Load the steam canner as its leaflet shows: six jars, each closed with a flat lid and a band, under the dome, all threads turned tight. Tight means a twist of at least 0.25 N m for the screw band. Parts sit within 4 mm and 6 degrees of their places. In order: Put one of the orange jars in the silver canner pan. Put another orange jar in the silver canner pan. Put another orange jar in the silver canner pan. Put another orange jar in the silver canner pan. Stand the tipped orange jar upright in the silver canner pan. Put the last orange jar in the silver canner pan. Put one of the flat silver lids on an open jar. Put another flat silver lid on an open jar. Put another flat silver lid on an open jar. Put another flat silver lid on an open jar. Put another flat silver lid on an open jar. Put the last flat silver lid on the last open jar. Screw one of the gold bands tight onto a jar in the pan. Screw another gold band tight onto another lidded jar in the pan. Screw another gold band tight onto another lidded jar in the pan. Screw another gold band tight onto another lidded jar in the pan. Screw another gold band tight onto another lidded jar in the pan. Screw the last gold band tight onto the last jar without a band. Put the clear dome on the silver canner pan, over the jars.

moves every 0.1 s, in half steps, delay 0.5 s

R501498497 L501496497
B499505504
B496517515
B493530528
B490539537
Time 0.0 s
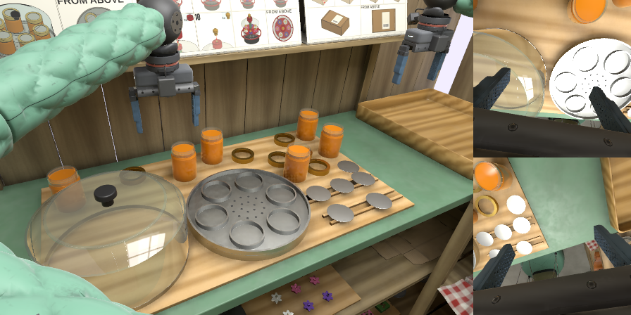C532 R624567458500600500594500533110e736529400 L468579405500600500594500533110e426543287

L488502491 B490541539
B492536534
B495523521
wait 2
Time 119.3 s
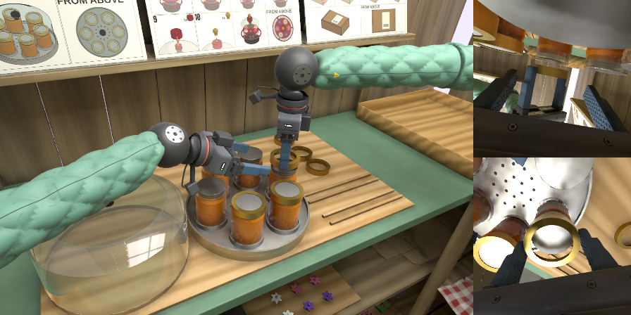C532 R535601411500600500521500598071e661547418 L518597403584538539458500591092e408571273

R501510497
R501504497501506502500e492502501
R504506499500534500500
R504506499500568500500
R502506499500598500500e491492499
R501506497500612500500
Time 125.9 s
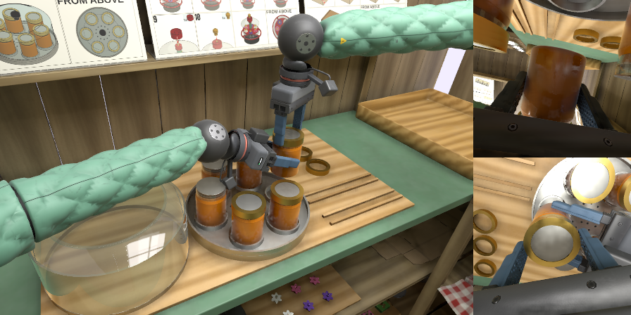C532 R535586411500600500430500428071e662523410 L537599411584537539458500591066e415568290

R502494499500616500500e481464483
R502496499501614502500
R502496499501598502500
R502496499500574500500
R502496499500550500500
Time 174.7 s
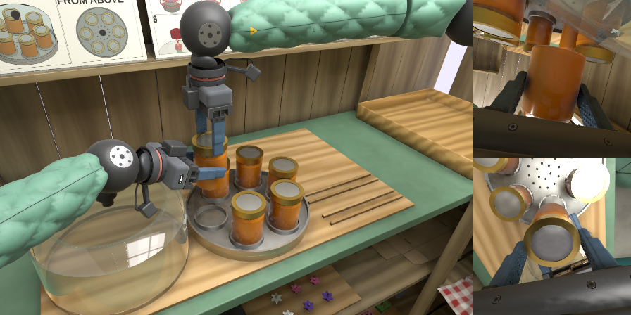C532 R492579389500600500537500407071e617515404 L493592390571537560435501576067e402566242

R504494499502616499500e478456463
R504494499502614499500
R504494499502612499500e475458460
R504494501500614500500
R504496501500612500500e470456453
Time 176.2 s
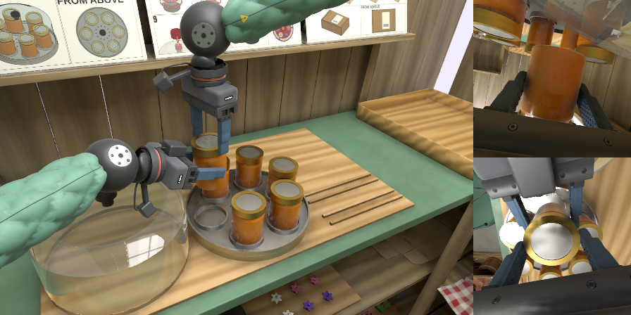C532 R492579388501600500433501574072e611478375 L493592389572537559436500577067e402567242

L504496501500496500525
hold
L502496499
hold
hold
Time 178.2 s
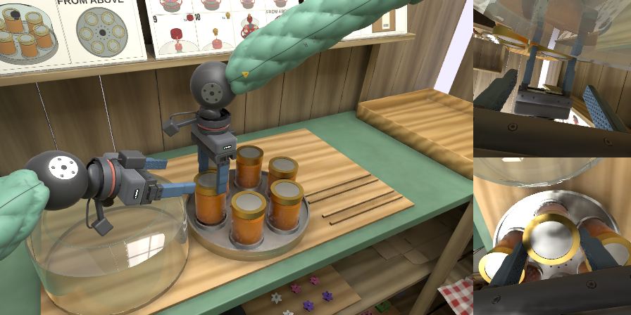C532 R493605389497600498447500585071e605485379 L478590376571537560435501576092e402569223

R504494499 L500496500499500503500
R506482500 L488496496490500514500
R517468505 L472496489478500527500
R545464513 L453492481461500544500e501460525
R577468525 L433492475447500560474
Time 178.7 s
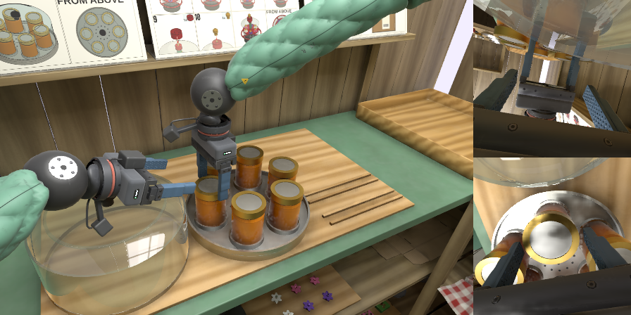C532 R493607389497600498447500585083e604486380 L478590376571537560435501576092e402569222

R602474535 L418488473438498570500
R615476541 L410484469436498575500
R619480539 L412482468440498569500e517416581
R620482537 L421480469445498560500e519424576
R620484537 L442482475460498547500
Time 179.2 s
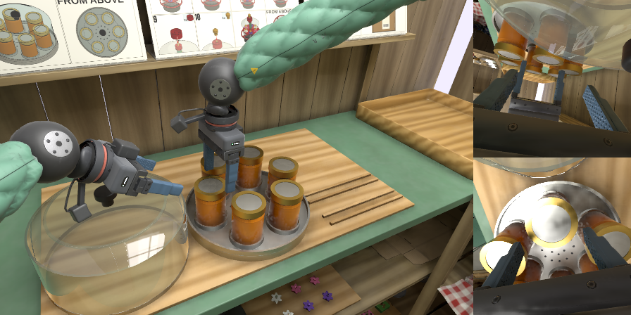C532 R496602390497600498447500585083e609484380 L472590374563557553435500576092e402563224

R620484537 L464486483473500531500
R621486539 L481492490485500516500
R621486541
R621488541
R621488539
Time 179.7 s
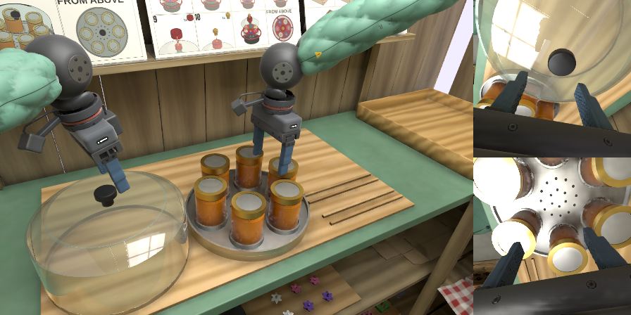C532 R524597400496600498447500585083e636480382 L450587367515598512434501575066e406543239

R621490539
R619490539e610544504
R611490536e620578520
R599492532e621604532
R573494524e588594530
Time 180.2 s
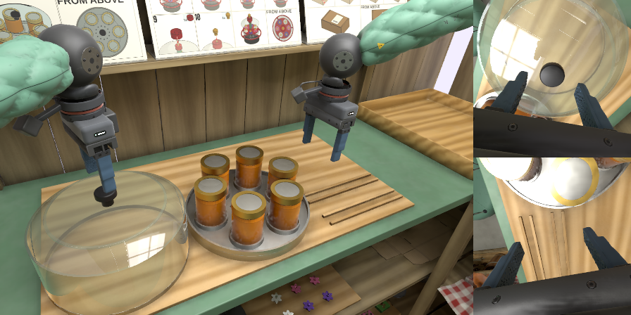C532 R555594410496600498447500585083e667481381 L445586365501600500433501574066e407539244

R549496516e553570523
R521496505e519538517
R506496500
hold
hold
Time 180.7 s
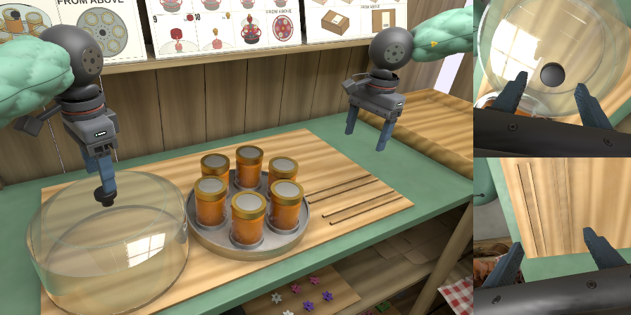C532 R583592419496600498447500585083e699496382 L445586365501600500433501574066e407539244

hold
L504500499
L504522501501500502500
L503544501
L502550499501500502500
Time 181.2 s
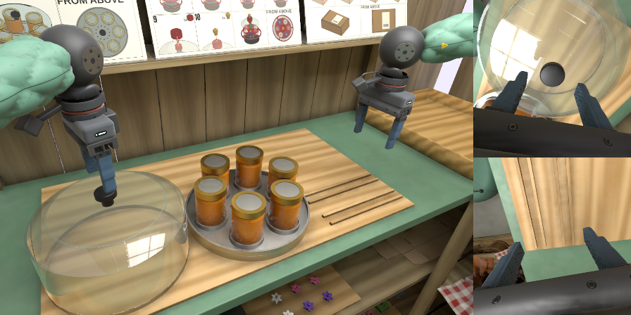C532 R590592421497600498447500585083e708505384 L445586365501600500433501574066e407539244

L502540499
L501526497e499506509
L501512497
hold
hold
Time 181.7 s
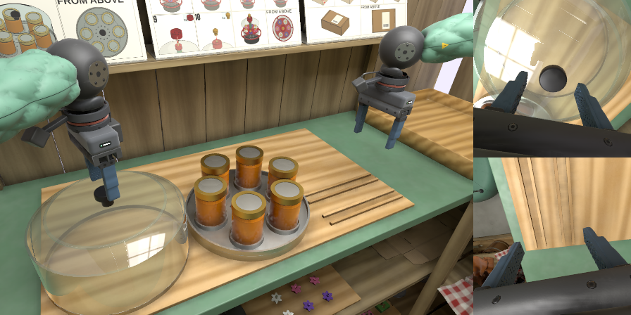C532 R590592421497600498447500585083e708505384 L445592365500600500433500575066e407541245

L502496499500500500462
hold
hold
hold
hold
hold
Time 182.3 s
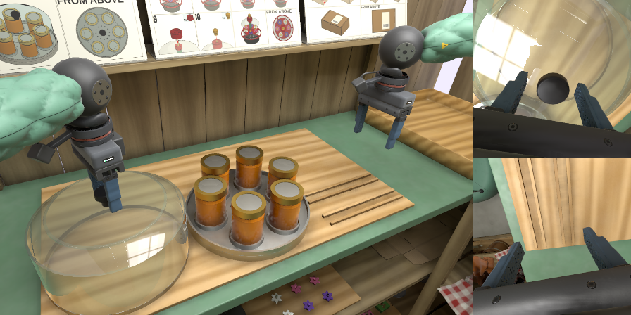C532 R590592421497600498447500585083e708505384 L445597365500600500433500575066e406542245

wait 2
L501494497
L501484497
L501468497
L502444499
L504426499
L504406501503502501500e510470516
L505396502e512462515
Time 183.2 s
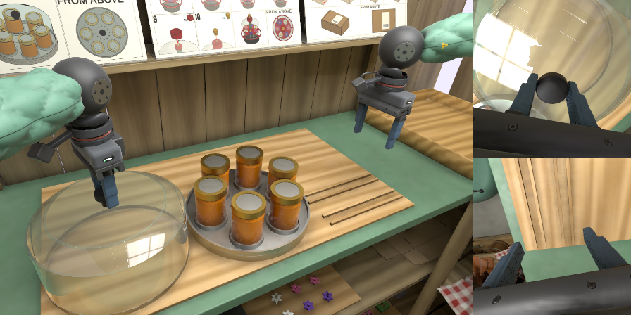C532 R590592421497600498447500585083e708505384 L445597365500600500433500575039e406542245

L510396505502504499500e515460522
L521402510500504500500e515462531
L537418520501504502500e518464544
L558434530501504502500e521464556
L573460535500506500500e523466564
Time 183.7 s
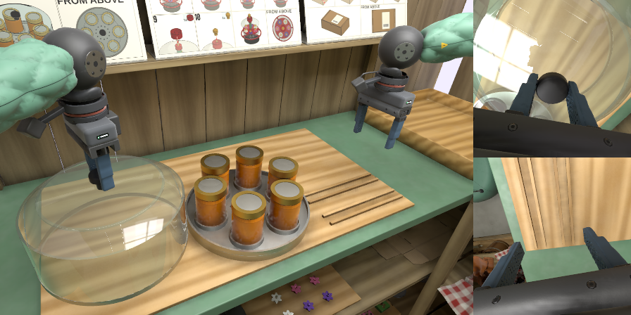C532 R590592421497600498447500585083e708505383 L445584365500600500434500575039e407538245

L582480538500506500500e524472570
L587492539501506502500e525478574
L587496540e526482576
L587498540500506500500e528482577
L587500539500506500500e531484578
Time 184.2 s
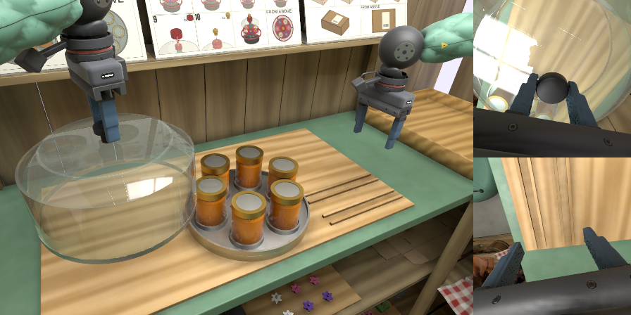C532 R590592421497600498447500585083e708505383 L452563369500600500436500577039e411528251

L585498539500506500500e535484577
L585496539500506500500e537484578
L585494539500506500500e539486577
L587494540502506499500e542486578
L583492540502506499500e545488577
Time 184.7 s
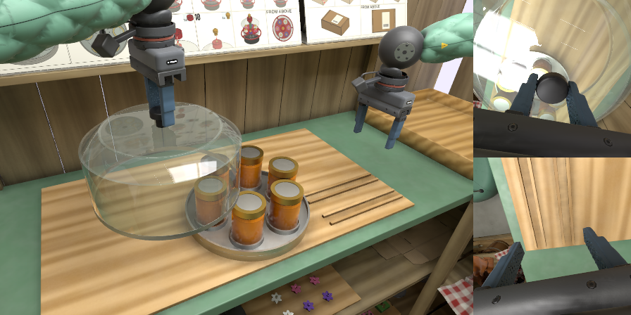C532 R590592421497600498447500585083e708505383 L474562380500600500440500580039e418522267

L577490536500506500500e546488573
L564490530e540492564
L551488524501504502500e534496553
L538490516e526500542
L525492510e520502531
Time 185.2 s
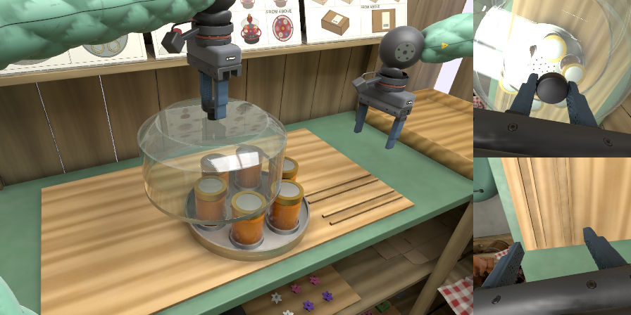C532 R590592422497600498447500585083e708505383 L496563391500600500444500583039e427517285

L515492505e512502521
Le506506515
L499492496
hold
hold
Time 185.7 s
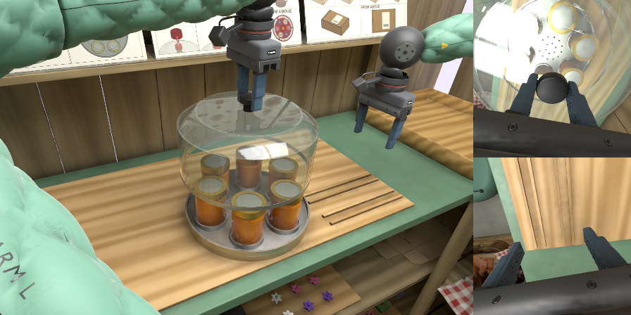C532 R590592422497600498447500585083e708505383 L511562398499600500447499585039e436513297

hold
L499492496
L496492495
hold
hold
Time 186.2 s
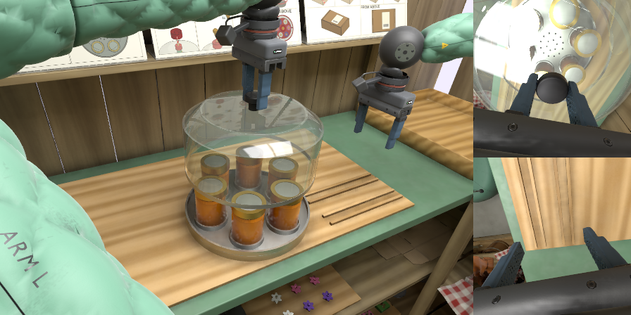C532 R590592422497600498447500585083e708505383 L514562400499600500447499585039e437513299

hold
L503534497e497522514
L503576497499500498500e490540521
L501600496e487550524
L499588496e490544521
L500566494e494536519
L501540496e497526516
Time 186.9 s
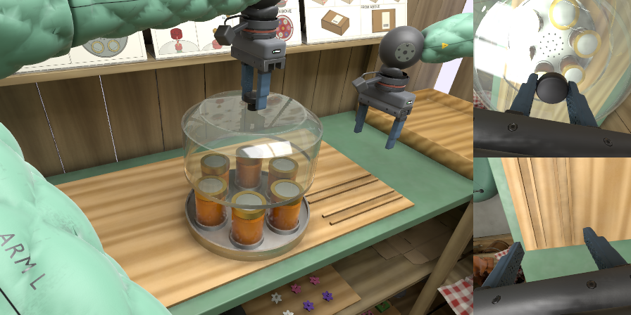C532 R590592422497600498447500585083e708505383 L514562400499600500447499585039e437513299

L501514496e501516515
L501504496e502512512
Le502510510
L499494498
hold
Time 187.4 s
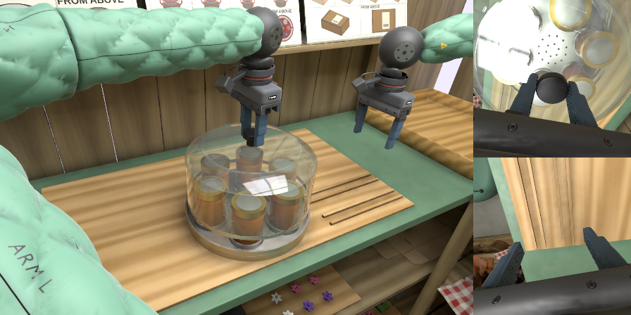C532 R590592422497600497447500585083e708505383 L514584400500600500447500585039e434522301

hold
L497504497
L495514498
L496518499
L497514499
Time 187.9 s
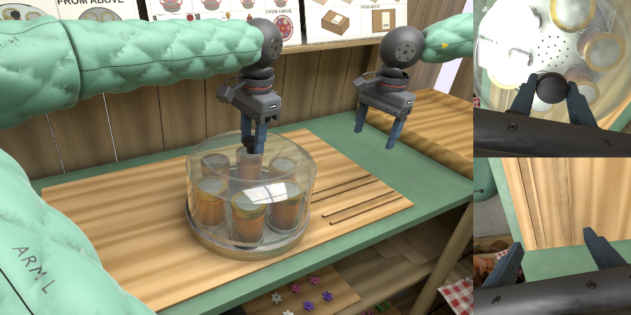C532 R590592422497600498447500585083e708505383 L514587399500600500447500585039e434523302

L501506497
L501498496
hold
hold
hold
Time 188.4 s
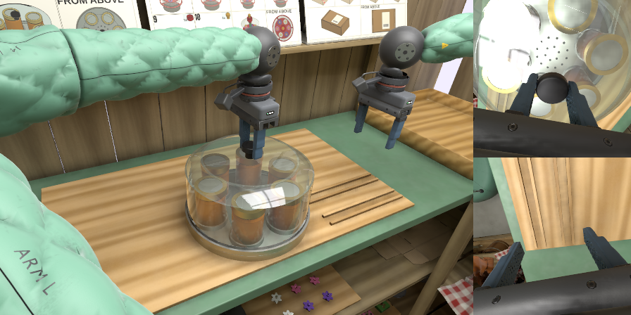C532 R590592422497600498447500585083e708505383 L514591400500600500447500585039e433525302

L499498498502500499523
hold
hold
hold
L499492498
L499480496e509492507
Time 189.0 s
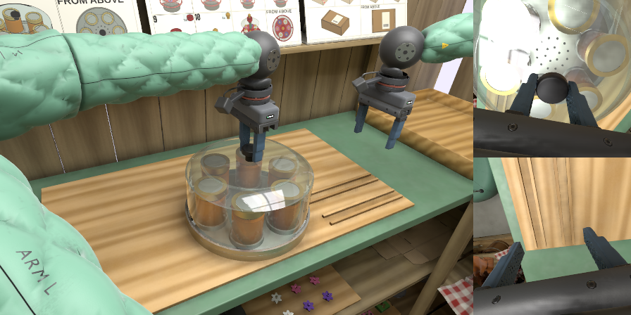C532 R590592421497600498447500585083e708505383 L514592400500600500447500585039e433526303

L498466494
L499458492
L496456482
L493456464
L488458443500500500528
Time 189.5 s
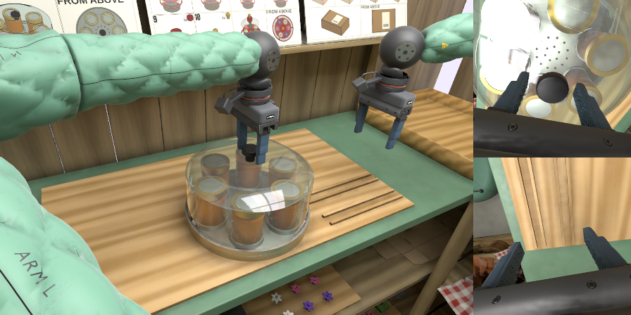C532 R590592422497600498447500585083e708505383 L514592400500600500447500585062e433526303

L483458425
L482458415
L483460413e475488439
L484466421498500501500
L486470433
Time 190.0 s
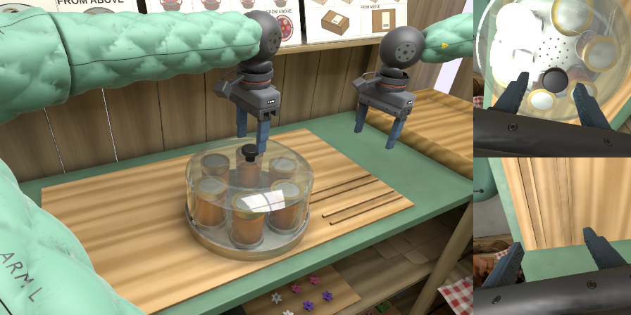C532 R590592422497600498447500585083e708505384 L513584398500600501447500585062e432522298

L489478447
L492484460
L495490476
hold
hold
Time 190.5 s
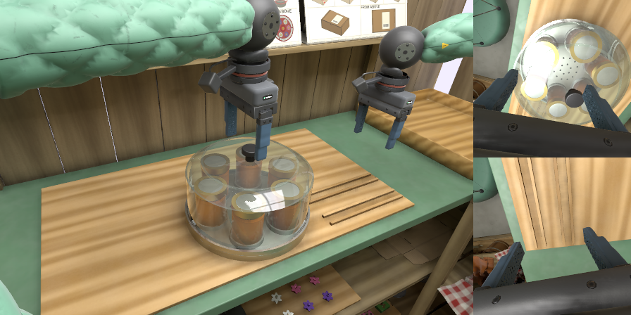C532 R590592421497600498447500585083e708505383 L509574378500600501447499585090e425518282

hold
hold
hold
hold
hold
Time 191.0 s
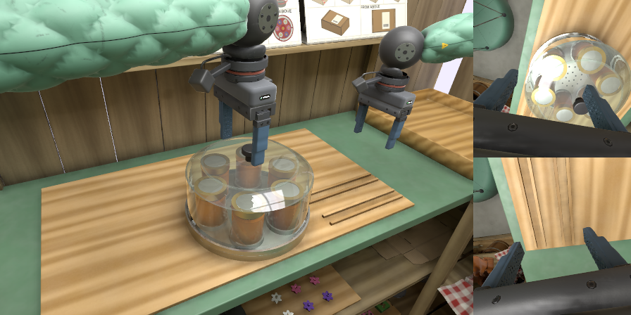C532 R590592421497600498447500585083e708505384 L507570368500600500447500585090e422518275

hold
hold
hold
hold
hold
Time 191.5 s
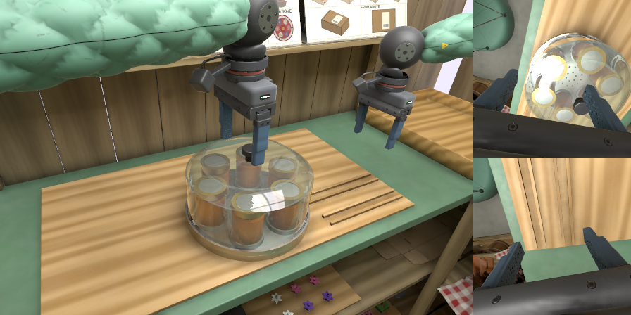C532 R590592421497600498447500585083e708505384 L507570368500600500447500585090e422517275

hold
hold
hold
hold
hold
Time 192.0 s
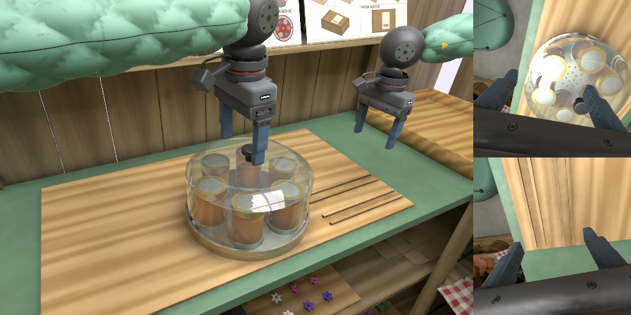C532 R590592421497600498447500585083e708505384 L507570368500600500447500585090e422517275

done
